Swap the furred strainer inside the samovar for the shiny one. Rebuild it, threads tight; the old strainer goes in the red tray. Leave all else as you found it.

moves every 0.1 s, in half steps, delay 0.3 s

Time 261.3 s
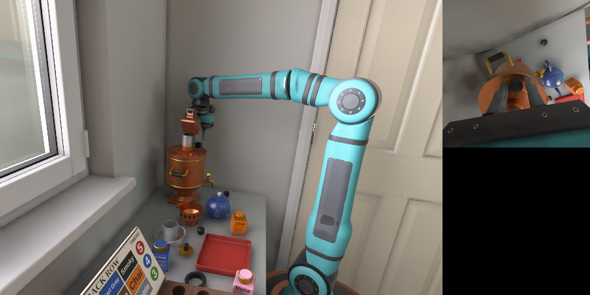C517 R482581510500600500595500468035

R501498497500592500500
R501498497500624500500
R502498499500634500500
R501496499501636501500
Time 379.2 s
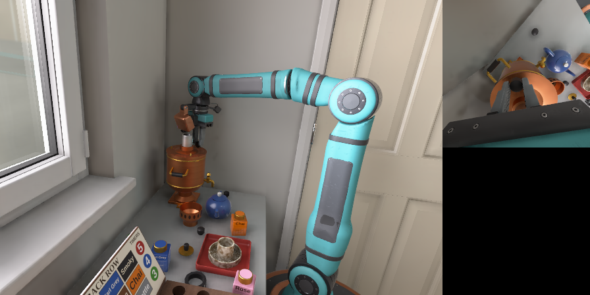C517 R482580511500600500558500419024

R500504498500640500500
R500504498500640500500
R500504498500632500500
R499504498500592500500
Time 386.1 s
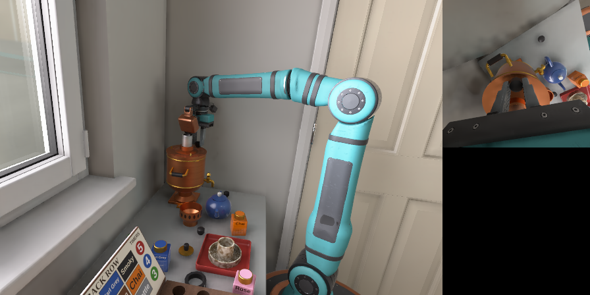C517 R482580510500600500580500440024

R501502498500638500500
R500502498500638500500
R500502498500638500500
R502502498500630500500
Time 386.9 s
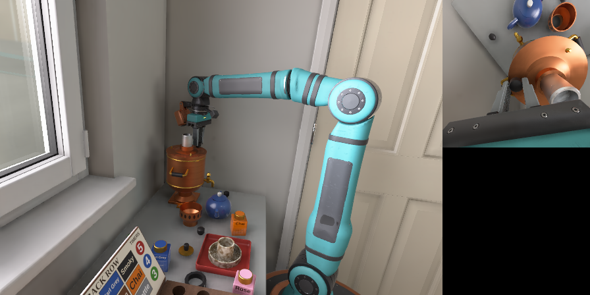C517 R482580510500600500431500428024

R501498499
R501498499500492500500
R501498499500452500500
R501496499500408500500
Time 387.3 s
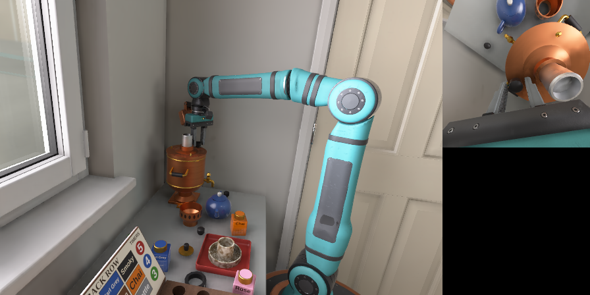C517 R482581510500600500426500433034

R501496499500376500500
R502496499500366500500
R502496499500364500500
R502496500500362502500
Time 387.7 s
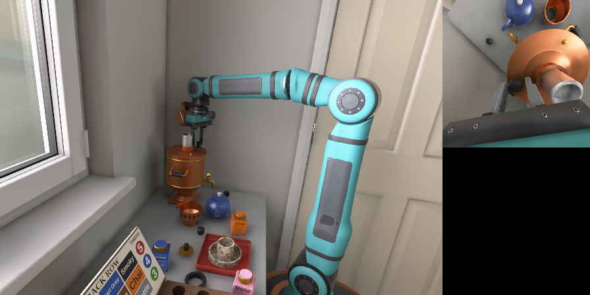C517 R482581510500600500452500412034

R502496498500362502500
R502496498500362500500
R501496498500362500500
R500496500500370500500
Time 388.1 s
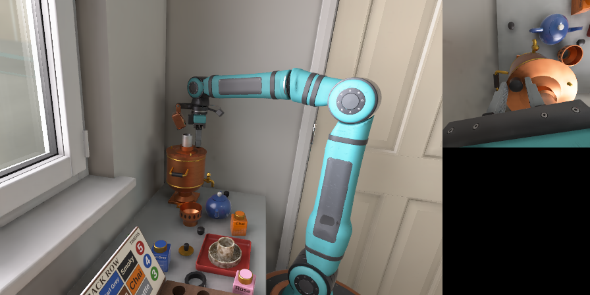C517 R482581510500600500532500405034

R501498499500408500500
R502498499500452500500
hold
R502498499500498500465
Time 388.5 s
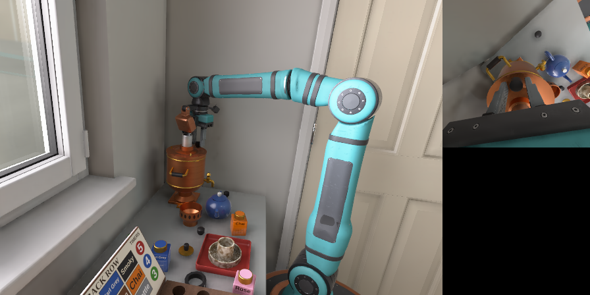C517 R482580510500600500590500457034

hold
hold
hold
hold
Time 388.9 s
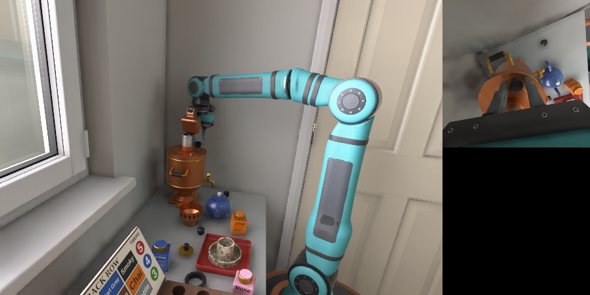C517 R482580510500600500595500469025

hold
R502500499500546500500
R502500499500592500500
R502500499500628500500
R502500499500636500500
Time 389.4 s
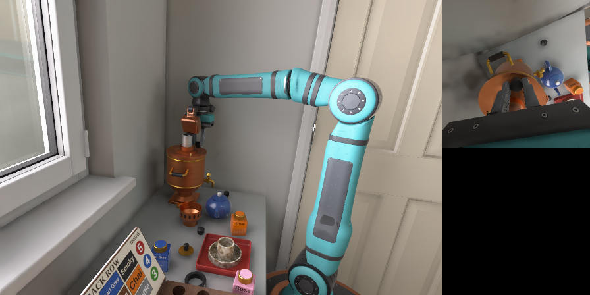C517 R482580510500600500593500463024

R501500499500638500500
R501502498500638500500
R501502498500640500500
R502502498500640500500
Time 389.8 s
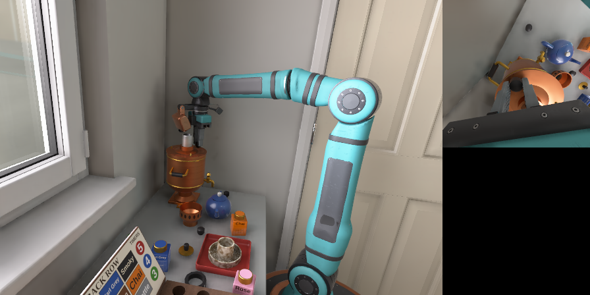C517 R482580510500600500540500408024

R502502498500640500500
R502502498500630500500
R502502499500592500500
R502502499500548500510
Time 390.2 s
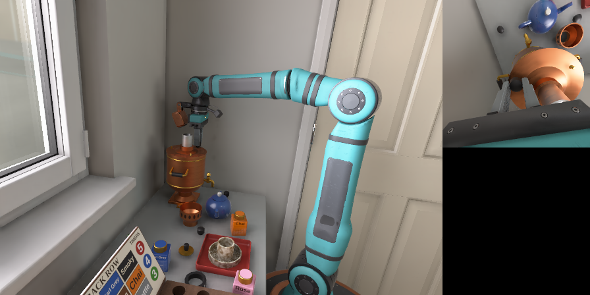C517 R482580511500600500459500409024

hold
R501500499500496500500
R501498499500454500500
R501496499500410500500
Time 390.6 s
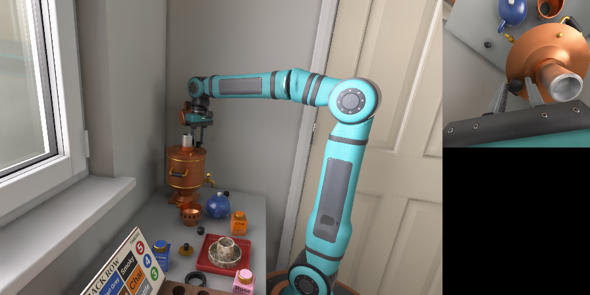C517 R482581511500600500426500433034

R501496499500376500500
R502496499500366500500
R502498499500362500500
R502498498500362500500
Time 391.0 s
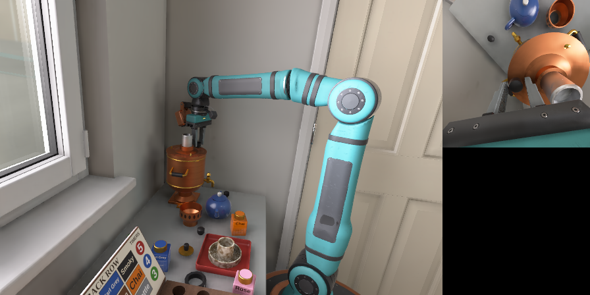C517 R482581510500600500461500408034

R502496498500362500500
R502496498500362500500
R503496499500362500500
R503496500498370499500
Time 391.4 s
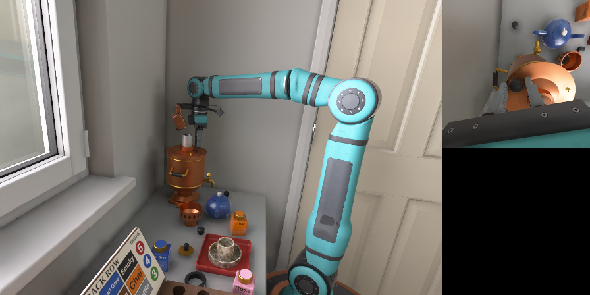C517 R482581510500600500551500414034

R502498499500408500500
R500498500500452500500
hold
R502498499500498500465
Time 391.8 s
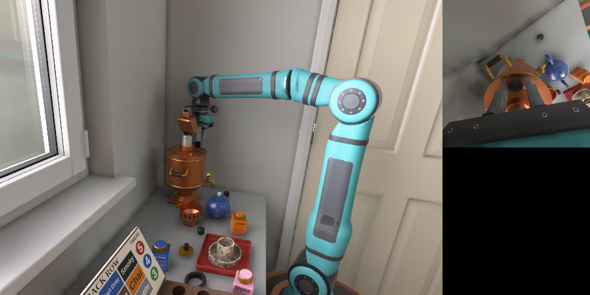C517 R482581510500600500594500466034

hold
hold
hold
hold
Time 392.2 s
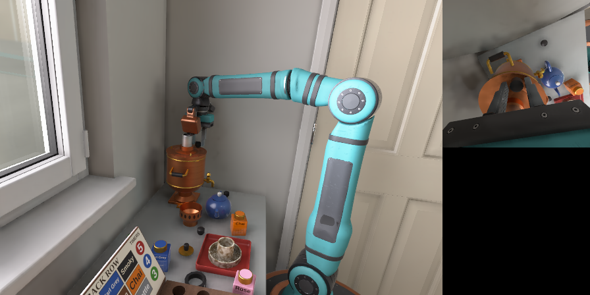C517 R482581510500600500595500469025

hold
R501500497500546500500
R501500497500592500500
R502500499500626500500
R502500499498636501500
R501500499499640501500
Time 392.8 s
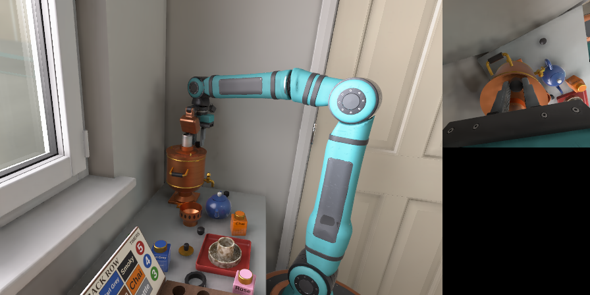C517 R482581510500600500586500448025

R501500498500640500500
R501502498500638500500
R500502498500638500500
R500502498500638500500
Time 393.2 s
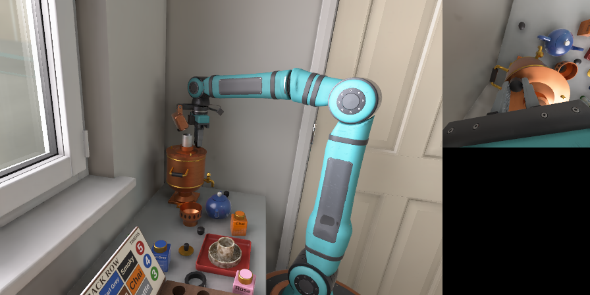C517 R482581510500600500520500402025

R502502498500630500500
R502502499500592500500
R502502499500548500510
hold
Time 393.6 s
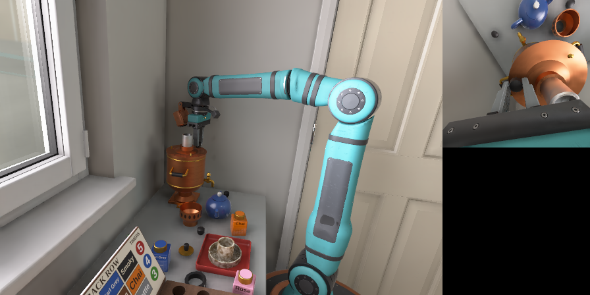C517 R482581510500600500442500419025

hold
hold
R501498499501492501500
R501496499500454500500
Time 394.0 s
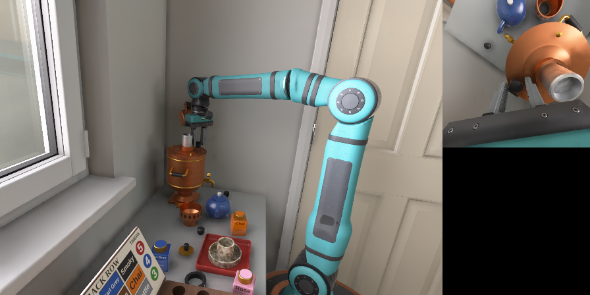C517 R482581510500600500426500433035

R501496499500410500500
R501496499500376500500
R502496499500364500500
R502496499500362500500
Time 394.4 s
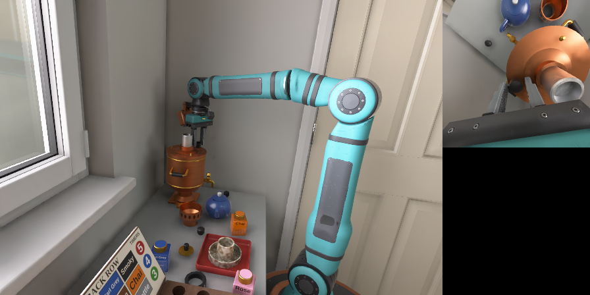C517 R482581510500600500443500418035

R502496500500362500500
R502496500500362500500
R502496498500362500500
R501496498500362500500
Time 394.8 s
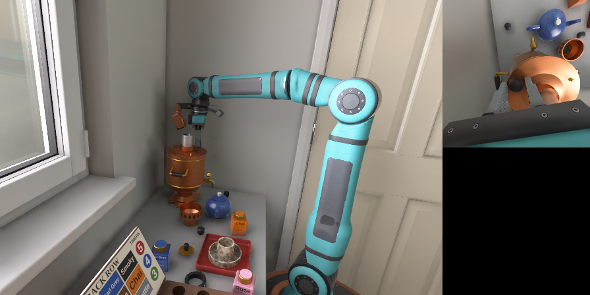C517 R482581510500600500522500402035

R501496498500370500500
R502496499500408500500
hold
R502498499
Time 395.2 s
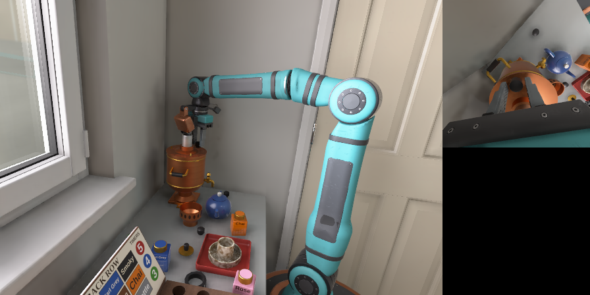C517 R482580510500600501587500450035

R502498499500498500465
hold
R502500499
hold
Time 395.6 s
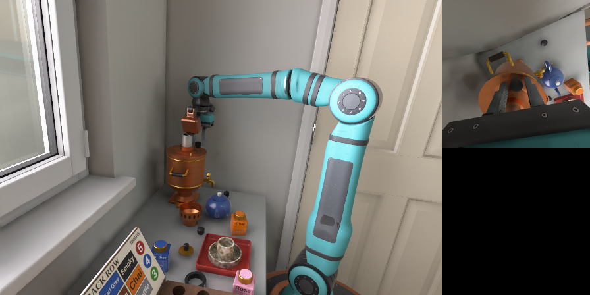C517 R482580510500600500595500469025

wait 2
R502500499500546500500
R502500499498592501500
R502500499498628501500
R502502499500636500500
R501502499500640500500
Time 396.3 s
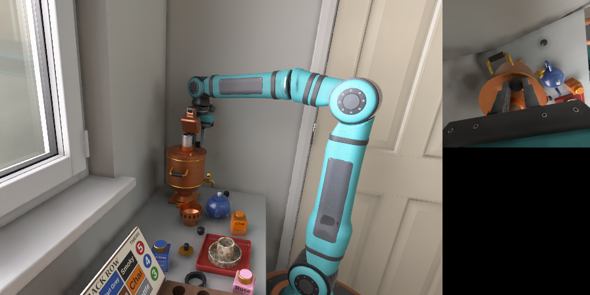C517 R482580510500600500590500457024

R501502498500640500500
R501502498500640500500
R500502498500640500500
R502502498500640500500
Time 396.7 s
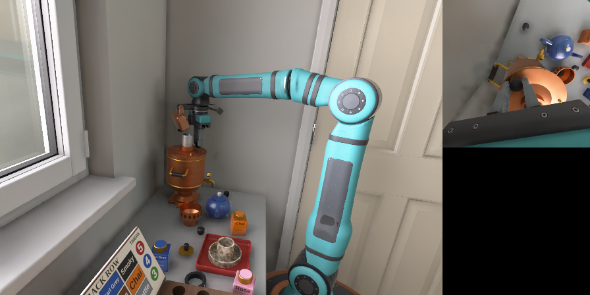C517 R482580510500600500531500405025

R502504498500632500500
R502504499500592500500
R502504499500548500510
hold
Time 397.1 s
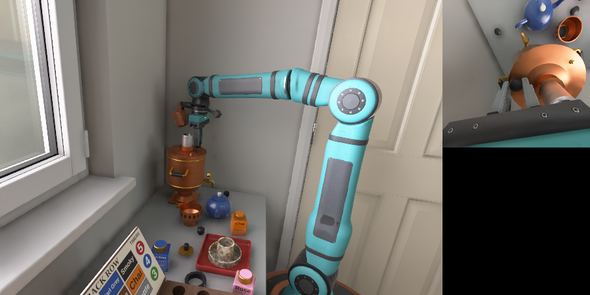C517 R482580510500600500450500414025

hold
R501498499
R501496499500492500500
R501496499500454500500
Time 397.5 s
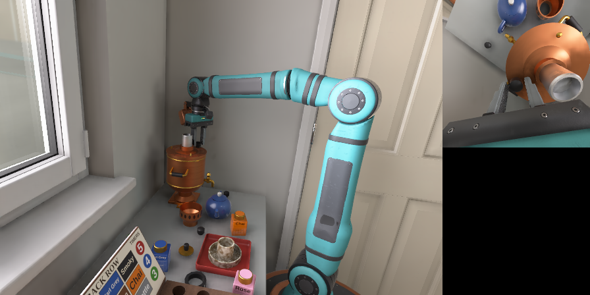C517 R482581511500600500426500433035

R501496499500410500500
R501496499499378501500
R502496499498366501500
R502498499500362500500
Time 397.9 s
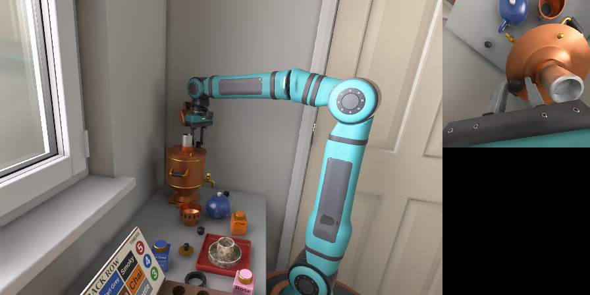C517 R482581510500600500444500417035

R502498500500362500500
R502496498500362500500
R502496498500362500500
R501496498500362500500
